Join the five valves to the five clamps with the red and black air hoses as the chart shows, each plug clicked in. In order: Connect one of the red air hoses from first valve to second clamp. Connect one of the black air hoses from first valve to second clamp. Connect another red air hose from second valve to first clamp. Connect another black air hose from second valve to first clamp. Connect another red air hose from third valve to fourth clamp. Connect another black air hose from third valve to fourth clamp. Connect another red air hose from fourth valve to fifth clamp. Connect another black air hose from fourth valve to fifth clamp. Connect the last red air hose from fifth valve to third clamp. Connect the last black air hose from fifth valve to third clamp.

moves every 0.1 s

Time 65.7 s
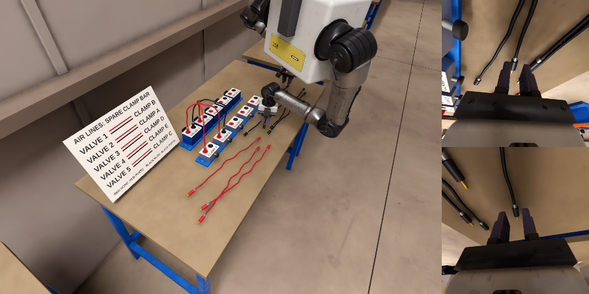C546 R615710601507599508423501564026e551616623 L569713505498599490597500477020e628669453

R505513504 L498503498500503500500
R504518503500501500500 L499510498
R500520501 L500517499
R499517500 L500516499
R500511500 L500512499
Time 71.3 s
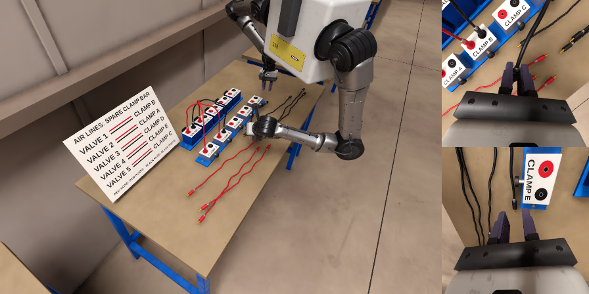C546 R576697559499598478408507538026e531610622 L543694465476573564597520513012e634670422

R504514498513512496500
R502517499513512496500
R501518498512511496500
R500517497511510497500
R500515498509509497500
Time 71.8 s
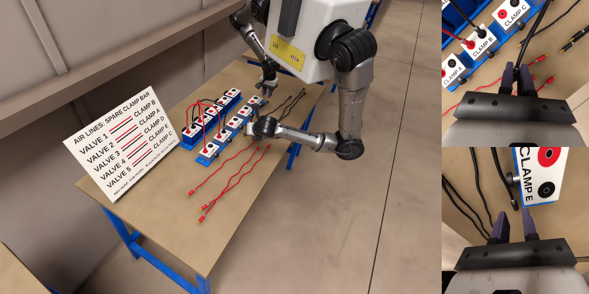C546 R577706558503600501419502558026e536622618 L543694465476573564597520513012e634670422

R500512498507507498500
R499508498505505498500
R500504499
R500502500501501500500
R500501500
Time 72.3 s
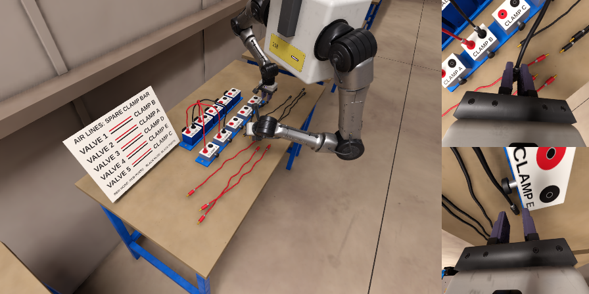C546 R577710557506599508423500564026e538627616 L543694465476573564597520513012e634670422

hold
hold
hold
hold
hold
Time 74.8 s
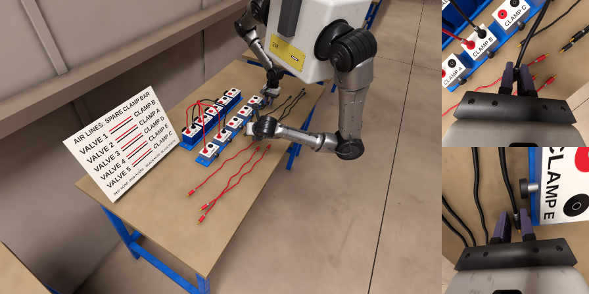C546 R580719555490598484414500551020e543628616 L543694465476573564597520513012e634670422

hold
hold
hold
hold
R499502500506500496500
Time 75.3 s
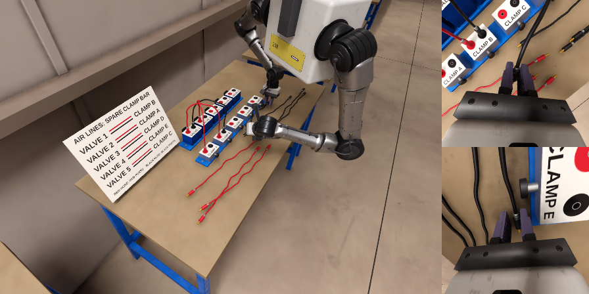C546 R580719555490598484414500551020e543628616 L543694465476573564597520513012e634670422

R499503500511501493500
R499502498508501495500
hold
R501500501501500499500
hold
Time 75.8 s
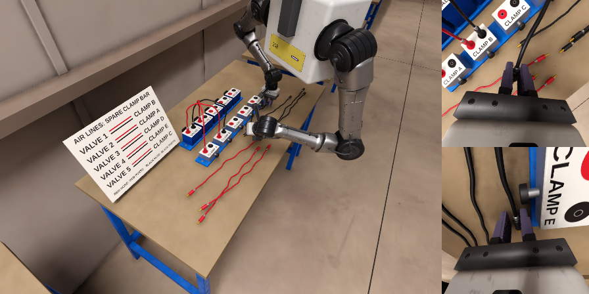C546 R580720555497600495414500552020e542631615 L543694465476573564597520513012e634670422

hold
hold
R500500500500500500480
hold
hold
hold
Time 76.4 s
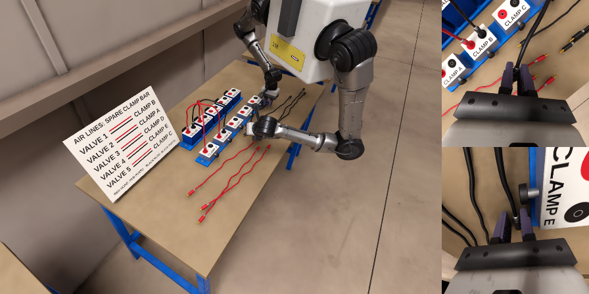C546 R580720555497600495414500552018e542631615 L543694465476573564597520513012e634670422

hold
hold
L500500500500500499500
R500497500 L500500500501500495500
R500495500 L499500500502500490500
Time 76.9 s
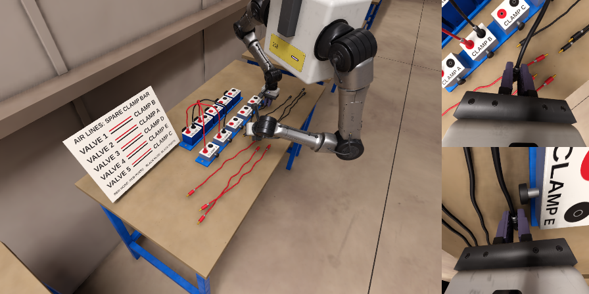C546 R580719555497600495414500552013e542631615 L543694465479573564598516513012e633670422

R500493500 L498499500503500487500
R500492500499500500500 L498499499502500488500
R500487500496499499500 L497498498500499492500
R499481499492497499500 L495495498498498497500
R496475497489495498500 L491493497497496500500
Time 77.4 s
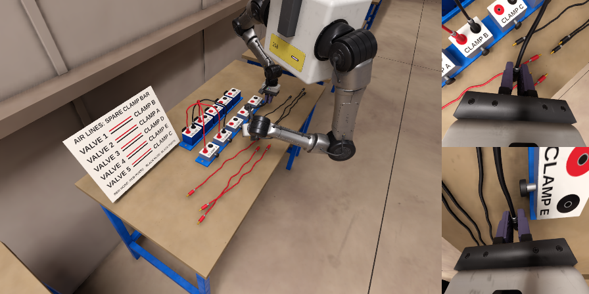C546 R580713555498599489413504550013e539626617 L541693464490575565599500515012e626672422

R492471494486495498500 L489493495497495501500
R485470490484494498500 L488493494498495502500
R480472487482493499500 L488493494498494502500
R474477483482492500500 L487494494499493503500
R470481480482492501500 L487495494501493504500
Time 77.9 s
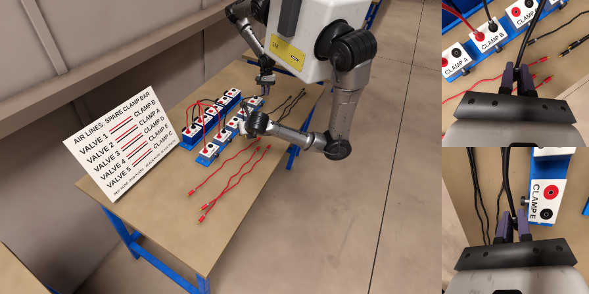C546 R571698549504592462408519536013e528611621 L535689461481577561597504526012e623673424

R466486477483492501500 L487496493503494505500
R465490475483492501500 L487496494505494506500
R464493473483491501500 L486496495506494507500
R464495474483490501500 L486495496507494507500
R464496473483490500500 L485494498508495507500
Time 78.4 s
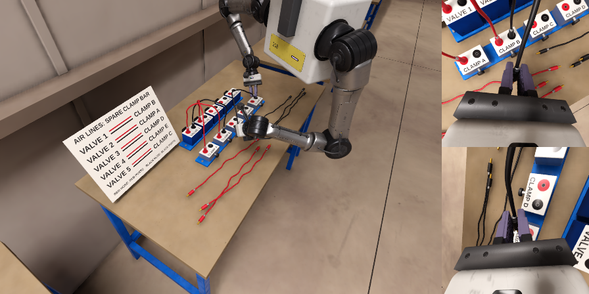C546 R553693536511576436404525513013e520604620 L528687458466568565592511537012e623673426

R465498473484490500500 L484493499508495508500
R464498472484489500500 L483492500509495509500
R464497473485489499500 L483492500510495508500
R463496473485489499500 L483492501511494508500
R462496474485489499500 L482492502511494508500
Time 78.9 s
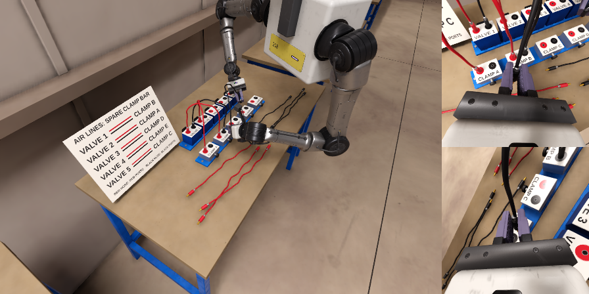C546 R533692521527555421404526486013e516610617 L519683458450550571586517548012e622673430

R463494475485488499500 L483494503510494507500
R462492476485488499500 L482494503510493507500
R461491479485488499500 L482496503511492506500
R460490481486488500500 L483499503511492505500
R459489484486488500500 L483503502510492504500
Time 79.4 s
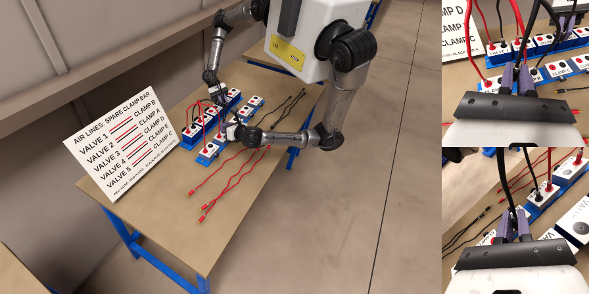C546 R513688510546532417411520459013e512622609 L509680460437529572577516562012e620673438

R458489487486487501500e482520476 L483506502509491504500
R460491491487486501500 L484511502509490503500
R464493494489485501500 L485515501509489502500
R472498496490484501500 L485517499508488501500
R479504497492484502500 L485519497507488500500
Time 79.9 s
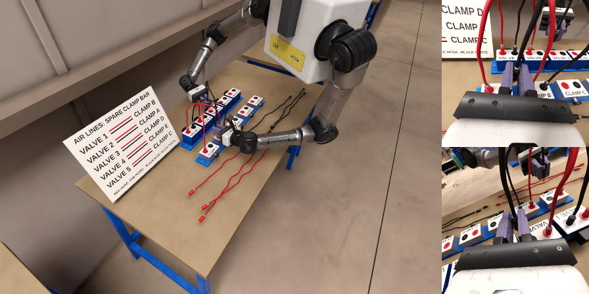C546 R493683505566515426425507434013e502632595 L501686460423515562563508577012e616673447

R487508498494485501500 L487519496506489499500
R494509498496486501500 L489517496505491499500
R499509498497489501500 L493514497503493499500
R500507498498493500500 L495510498502495500500
R501507499499496500500 L498509499501497500500
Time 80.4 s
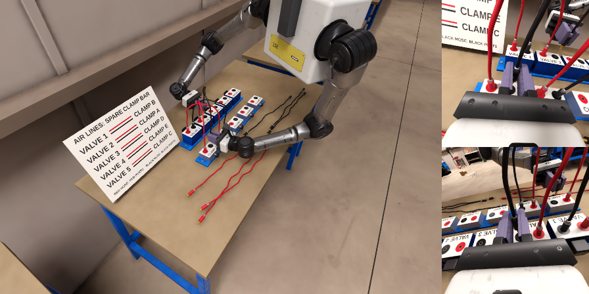C546 R489687504580510442441500419013e497639583 L496695458414511550551501586012e613672453

R501508500 L499508500
R500507500 L500506500
hold
R500501500 L500501500
hold
hold
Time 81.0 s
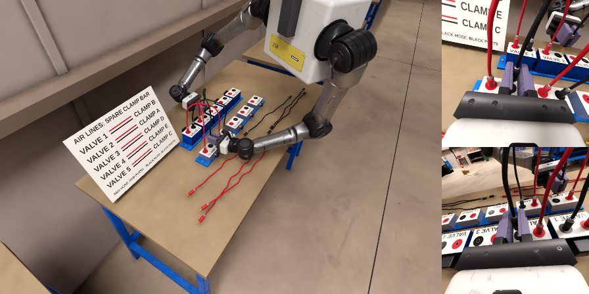C546 R489690504581510443442500418013e497640581 L495697458414511550550500587012e612672453

hold
hold
R500505500 L500507499500500499500
R501510500 L500514499
R501510500 L500512499499500499500
R500506500 L500507500
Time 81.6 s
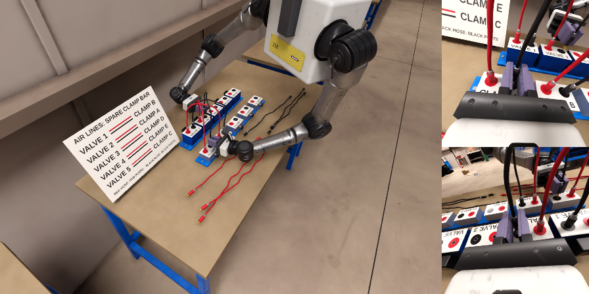C546 R489693504581510443442500418013e498642579 L495701458414512550550500587012e611672453

R500503500
R500502500 L500503500
R500503500 L500503500
R500503500 L500503500
R500503500 L500503500
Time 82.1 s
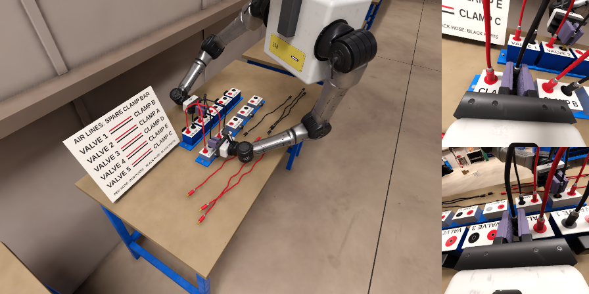C546 R489695504581510443442500418013e498642578 L495703458414512550550500587012e611672453

R500504500 L500504500
L501504499
hold
R500502501
hold
hold
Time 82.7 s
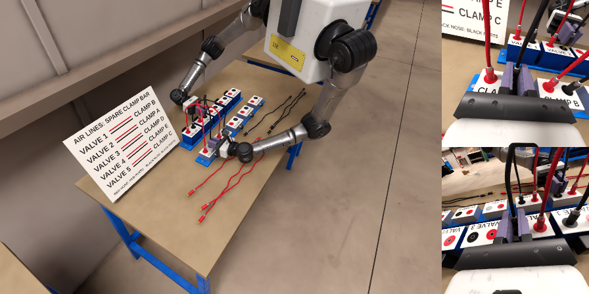C546 R489695504581510443443499418013e498643578 L495703458414511550550500587012e611672453

R500504500 L501505500
R501506500 L501507500499500499500
R501508501502500501500 L501509500499500498500
R501508501 L502509499
R501509501 L502510499
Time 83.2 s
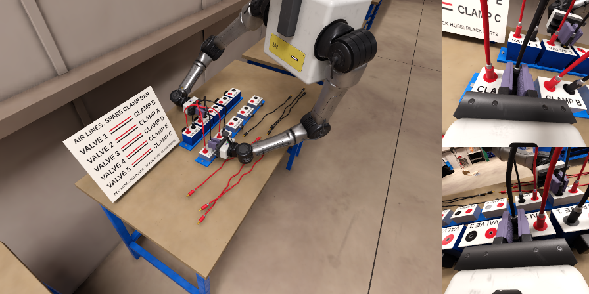C546 R489697504582510443443500418013e498644577 L495705458414512550550500587012e610672452

R502510501 L502511499
hold
hold
R501503501501500501500 L501504500
R500500500500500500500 L500501500499500499500
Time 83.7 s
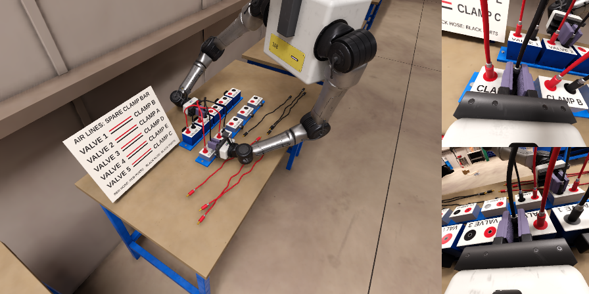C546 R489698504582510443443500418013e498644576 L495705458414512550550500586012e610672452

R500499500 L500500500
hold
L500499500500500500500
hold
R500500500500500500500
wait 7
R500500500500500500514 L500499500500500500514
hold
hold
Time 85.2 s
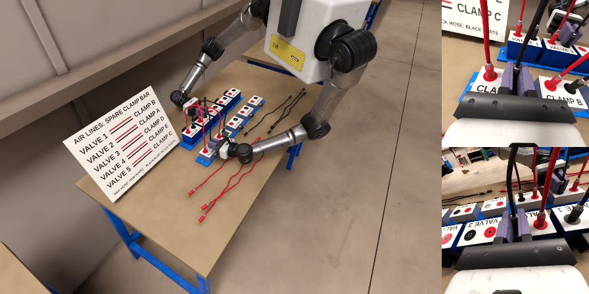C546 R489698504581511443443500418013e498644576 L495705458414513550550500587012e610672452

hold
hold
hold
hold
hold
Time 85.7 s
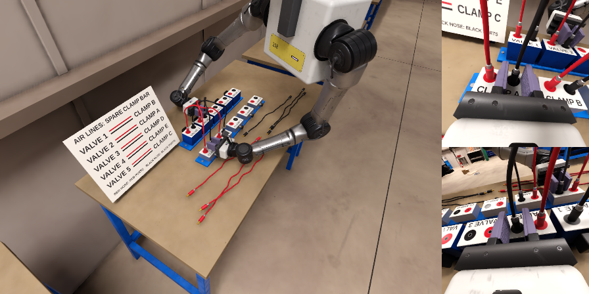C546 R489698504581511443443500418027e498644576 L495705458414512550550500587026e610672452

hold
R496499503 L504500497
R490497507 L510499494
R490495509500503500500 L512498493499501500500
R494494508501507501500 L508498494497504500500
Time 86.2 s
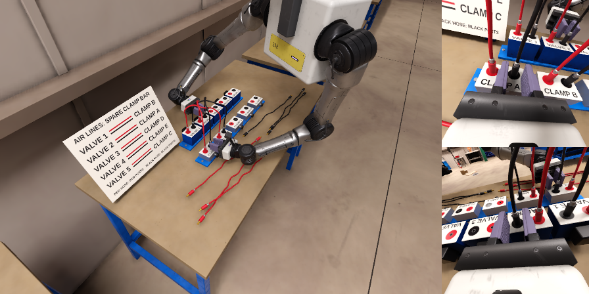C546 R486696506580511441440500420027e497643577 L499704456415513551551501586026e613672451

R498494509502511503500 L504497494496507499500
R498492510503514504500 L503497492494510499500
R500490510505516503500 L504496489492511498500
R503489510506517503500 L505496487491512497500
R507490507507518503500 L504496486491513497500
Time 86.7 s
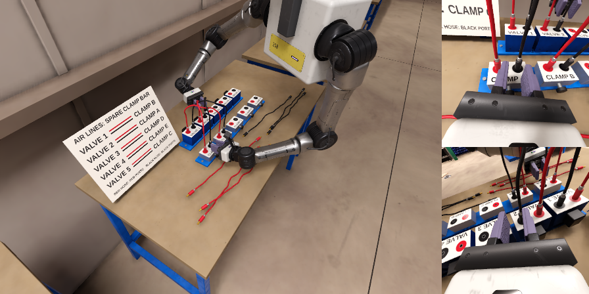C546 R487692511560521423421502439027e503635593 L501703451427524564567509574026e614674439

R511492504508518502500 L502496485490513497500
R515495499509517500500 L501496484489512497500
R519497496510517499500 L499495484488512497500
R522499493510517499500 L497495483488512496500
R524501491510517499500 L495495483488512496500
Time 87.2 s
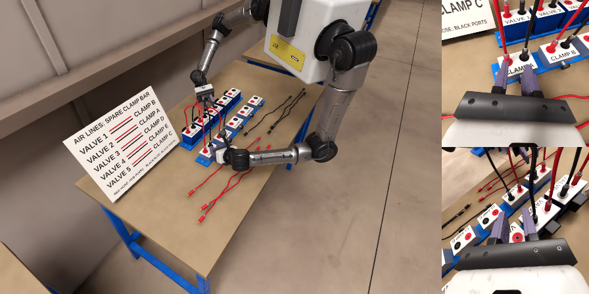C546 R496690510533536413406510468027e510624607 L501700442444542571582518554026e608674422

R527501488509517498500 L493494483487511497500
R529501486507518496500 L492494483487511497500
R529500486506518496500 L491494481487511497500
R529498485505518495500 L490494480486511497500
R529496485505518495500 L488493479486511498500
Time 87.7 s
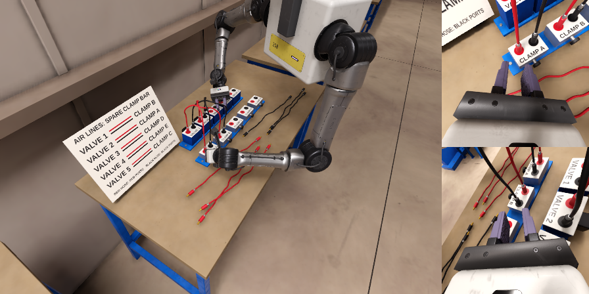C546 R512689502507546411402520502027e515622610 L496697432461562568592524530026e597671407

R529496485505518494500 L488493478485512498500
R527498484505518493500e502514493 L488493478485512498500
R525500482506517493500e504521489 L488493477485512498500
R524504480508515493500 L489494477485512498500
R521506479511512492500 L490495477485512499500
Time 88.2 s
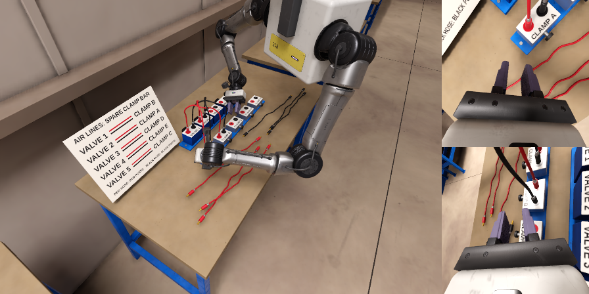C546 R525690493487557419411529534027e516631606 L490694420478581555597525502026e583664395

R520509478514509492500 L492496477485513499500
R521511477516505492500 L494498477485513500500
R523512477517501493500 L496500477486512500500
R524512477518498493500 L498502478486512500500
R524511477519496493500 L499504477486512500500
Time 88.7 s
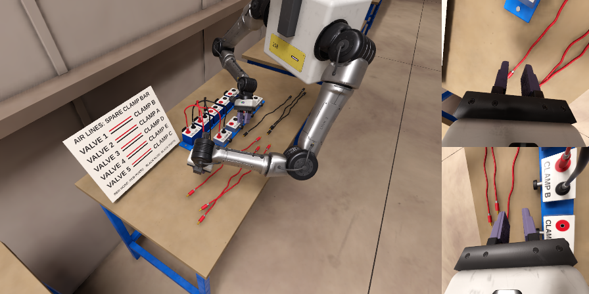C546 R538696481493580440416528547027e512647586 L487693408488593535594522473026e574657386

R525510477519496493500 L501505476487511500500
R527509476518496493500 L503507474487511500500
R528508476518496494500 L505510474486512500500
R529508477519496495500 L506512473486513500500
R529510478520497496500 L507514474487513501500
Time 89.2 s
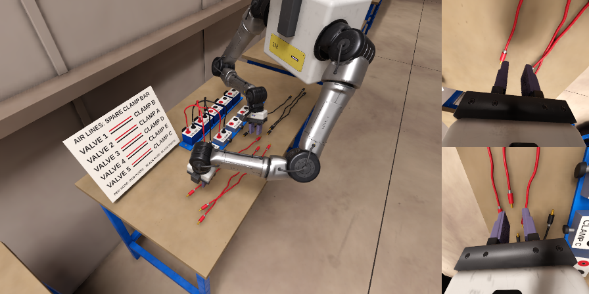C546 R552700468506595471415520549027e512661558 L489698394494599513585512449026e573652380

R529512481519498497500 L509516474487513501500
R529513485519499498500e524516452 L510518476488513501500
R525514490518500500500 L509518481490512501500
R519514493515500501500 L508517485492511501500
R512512496512501502500 L507514490494509500500
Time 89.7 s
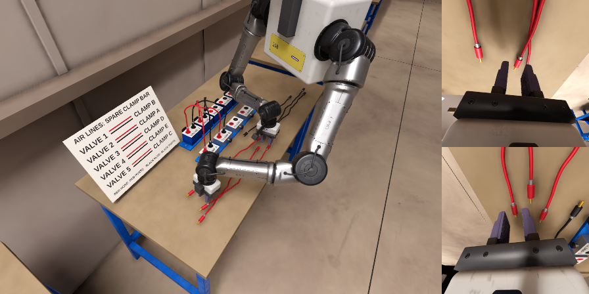C546 R565708462507600502415505553027e522669534 L494708384493600496571502430026e577651375

R507509498508501502500 L504509494496506500500
R504505500505500501500 L502505497497503501500
R501503500 L501503498
R500501500501500500500 L501501500500501500500
hold
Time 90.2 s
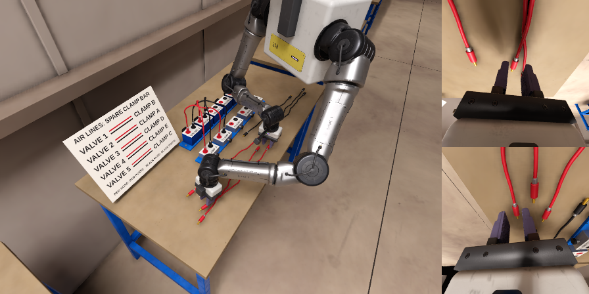C546 R566710462506599509415500553027e525670529 L495710382492599493568500426026e579651375

L500500500
hold
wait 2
R502507502500501500500 L496505500503504495500
R503514504500502500500 L493511500507507492500
R502519504 L494516500506505494500
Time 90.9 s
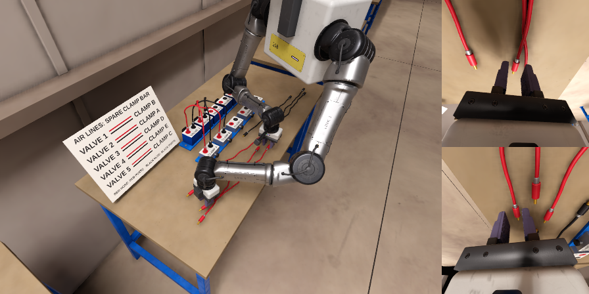C546 R567713462506599509416500554027e526670530 L494712382498600498564500423026e574650376

R501520502 L499519500
R501516500 L501517500
R500511500 L500512500
R499507500 L499506500
R500504500 L500504500
